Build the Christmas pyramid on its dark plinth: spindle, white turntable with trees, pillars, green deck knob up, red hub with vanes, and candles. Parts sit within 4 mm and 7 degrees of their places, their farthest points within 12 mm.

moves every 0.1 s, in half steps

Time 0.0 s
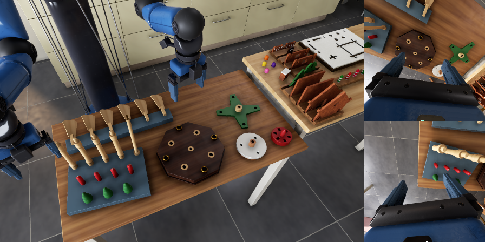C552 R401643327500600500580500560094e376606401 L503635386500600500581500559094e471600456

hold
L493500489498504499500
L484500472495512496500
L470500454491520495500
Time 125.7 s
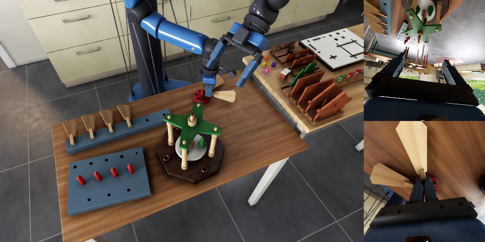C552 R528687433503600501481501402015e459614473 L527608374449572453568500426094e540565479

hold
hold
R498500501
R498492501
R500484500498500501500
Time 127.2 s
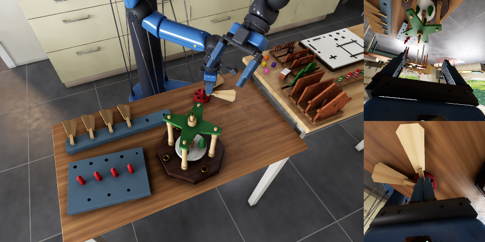C552 R528683433500600500481500402000e460614473 L527608374449572453568500426094e540565479

hold
hold
R498512501
R498524501
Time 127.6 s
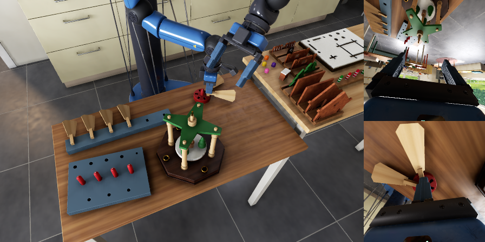C552 R528684433500600500481500402000e460614473 L527608374449572453568500426094e540565479

R498526501
R497524503
R498520501
hold
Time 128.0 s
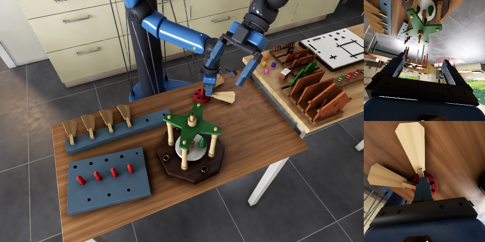C552 R528687433500600500481500402000e461614473 L526608374449572453568500426094e540565479

hold
hold
R498510501
R498500501
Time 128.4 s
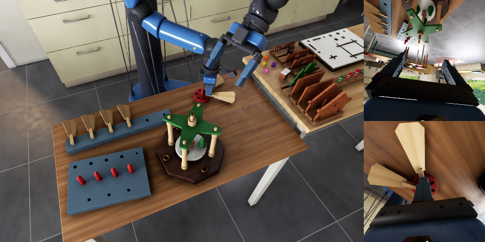C552 R528687433500600500481500402000e460614473 L527608374449572453568500426094e540565479

R498492501
R500482500500500500533
R499468498500496500500
R492458497500490500500
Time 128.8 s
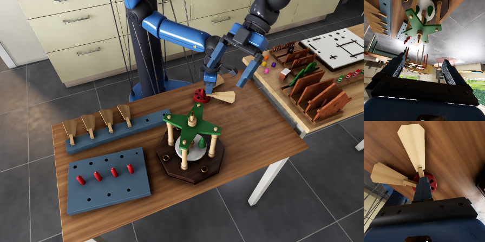C552 R528683433500600500482500402000e460614473 L527608373449572453568500426094e540565479

R481456490500476500500
R469462482500460500500
R452468475500446500500
R440472470500440500500
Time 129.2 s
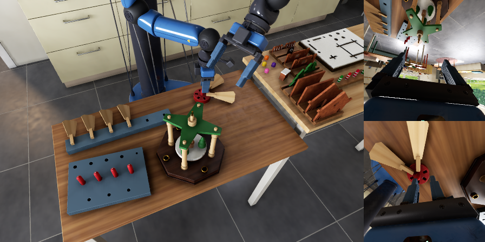C552 R521674429500600500511500401033e455614475 L527608374449572453568500426094e540565479

R432478466500438500500
R423486463498436501500
R418494460498436501500
R413500456501436502500
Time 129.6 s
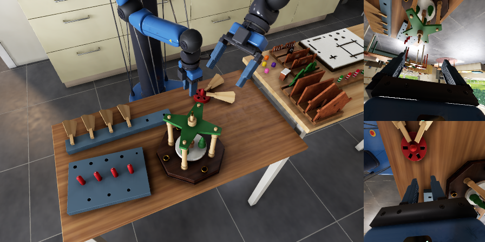C552 R504671421500600500555500417033e450615479 L527608374449572453568500426094e540565479

R410504456501436502500
R408508455498438501500
R407510456498440501500
R407510456500440500500
